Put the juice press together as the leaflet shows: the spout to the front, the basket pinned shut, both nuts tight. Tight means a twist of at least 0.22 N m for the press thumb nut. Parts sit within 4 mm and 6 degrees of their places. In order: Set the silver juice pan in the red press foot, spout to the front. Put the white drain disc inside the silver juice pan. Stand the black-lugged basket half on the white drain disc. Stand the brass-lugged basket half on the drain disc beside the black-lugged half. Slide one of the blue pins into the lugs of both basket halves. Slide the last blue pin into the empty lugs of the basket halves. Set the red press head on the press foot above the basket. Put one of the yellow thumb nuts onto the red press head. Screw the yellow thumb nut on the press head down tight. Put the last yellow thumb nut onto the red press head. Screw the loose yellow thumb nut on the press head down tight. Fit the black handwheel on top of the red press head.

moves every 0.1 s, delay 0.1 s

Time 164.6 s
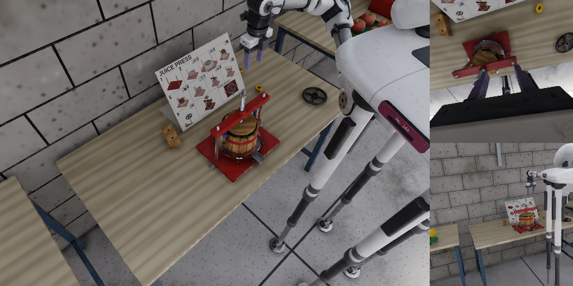C554 R539676469500600500575500567054e612645509

R517536549500501499500e542511506
R515546545501502499500e536518506
R514553541e529529508
R514555540500501500500e529521504
R514555540500502500500e529515501
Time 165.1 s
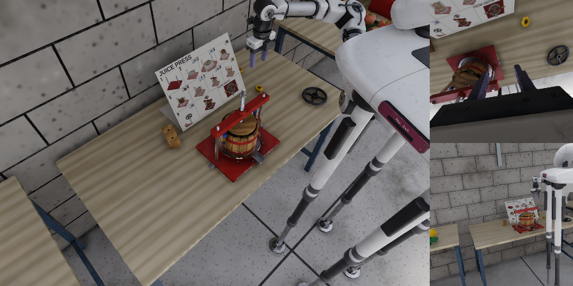C554 R547698493500600500576500565054e631656513

R515554540e525519501
R514555540e521527502
R514555540501501500500
R514555539501502500500
R514554539
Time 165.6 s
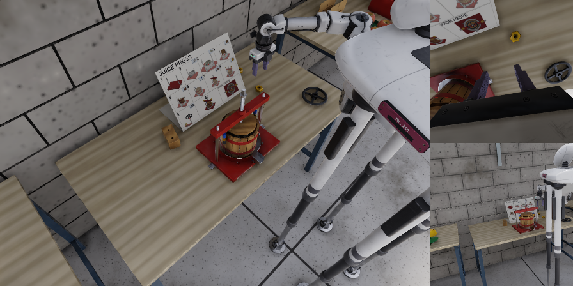C554 R554726513500600500577499563054e643667514

R513553536500501500500
R512549532
R508541523
R505533515501501500500
R503522508
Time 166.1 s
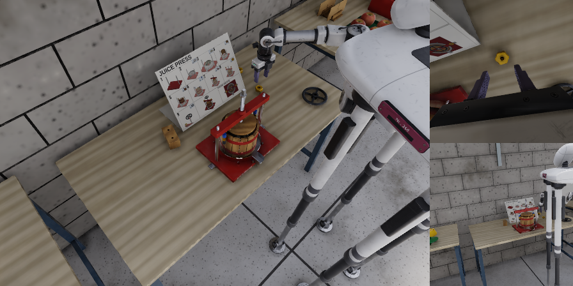C554 R559751529500600500578500562054e647681514

R501513503
R500506500
hold
R500500500
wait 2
R500503500
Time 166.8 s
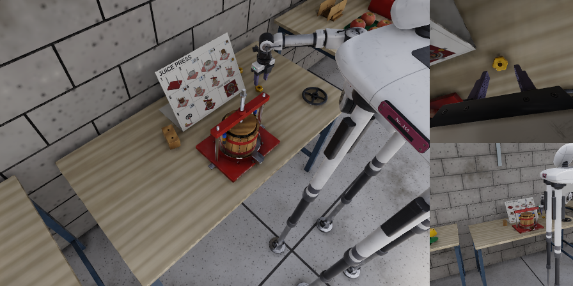C554 R560756530500600501579499562054e647684514

R499507500
R499514500499500500500
R498520500
R498524500
R499523500
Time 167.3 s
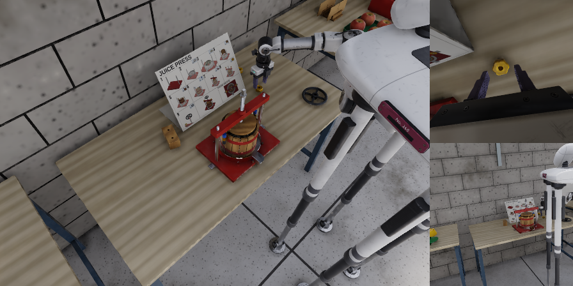C554 R559762530500600500579500562054e646687514

R500519500
R500513500
R500506500
R500502500
hold
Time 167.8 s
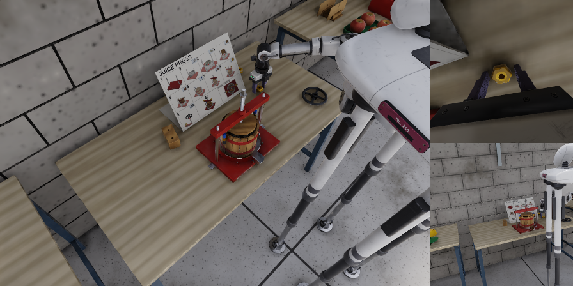C554 R559769530500600500579500562054e645691514

hold
R500500500500500500460
R500499500500500500460
R500500500500500500460
hold
R500500500500500500460
R500500500500500500462
hold
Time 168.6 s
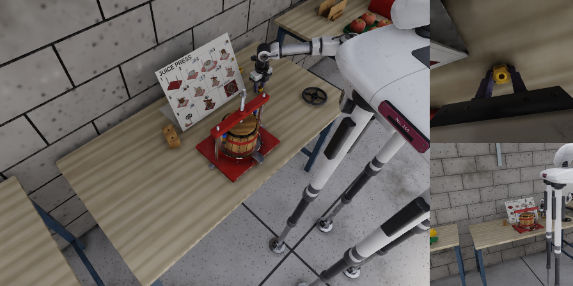C554 R559769530500600500579500562034e645691514

R500497500
R500494500
R500486498500499500500e502496500
R499478495500497500500
R498468489500494500500
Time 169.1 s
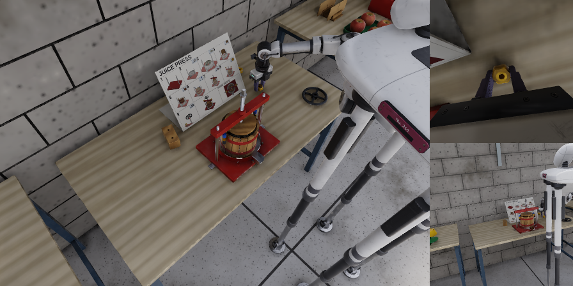C554 R559766530500600500578500562034e646690514

R497460482500490500500
R496453475499486500500
R495449470499482500500
R494446466499480500500
R494446465500480500500
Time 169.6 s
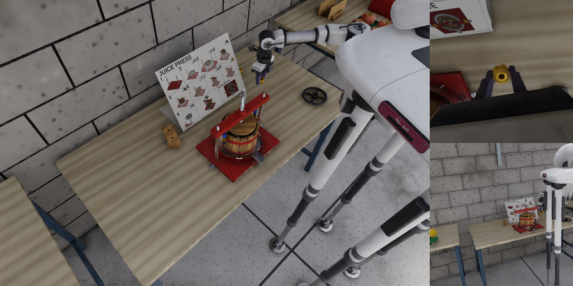C554 R557743518500600500562500579034e647678514

R494446464500480500500e494476499
R494446464499479500500
R494447464499479500500
R493447465499480500500
R493452462499480500500
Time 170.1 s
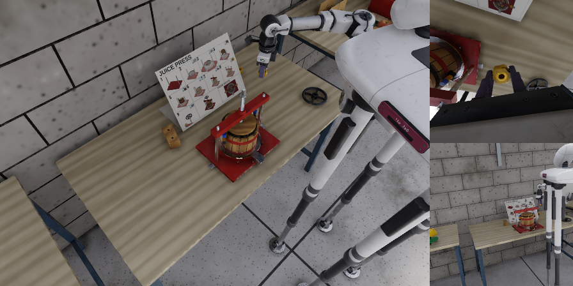C554 R555715500499600500529500596034e644665514

R493460457499479500500
R492472451500479500500
R491482447500480500500
R491493448500482500500
R493502453499485500500
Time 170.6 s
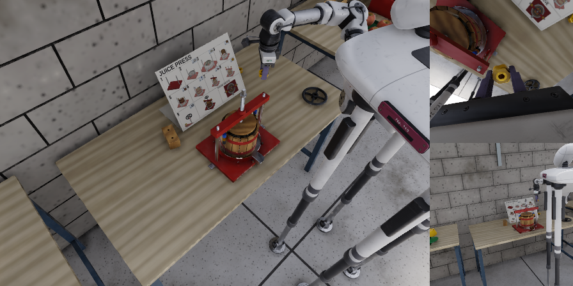C554 R551699476500600501493499600034e633656513

R494508464499489500500
R496511475499492500500
R498510487
R499508495500498500500
R500505500
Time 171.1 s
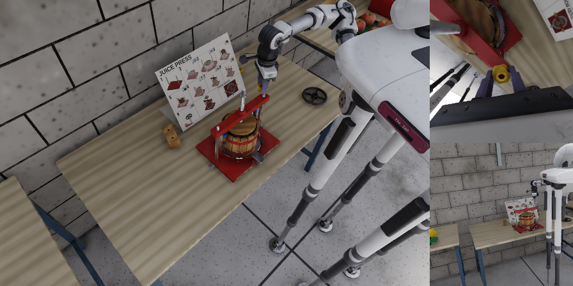C554 R549703462500600500478500598034e622656514

hold
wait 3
R500500500
R502501500
R504503501
R505503502
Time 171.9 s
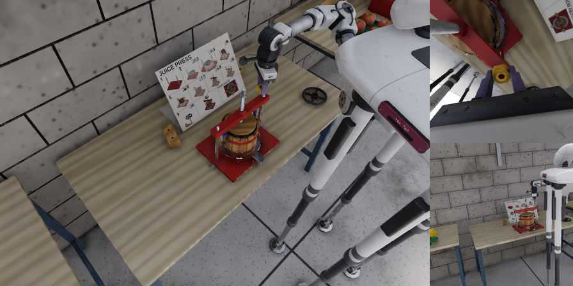C554 R549705462500600500478500597034e622657514

R505503502
R505503501
R504504501
R504505501
R503505501
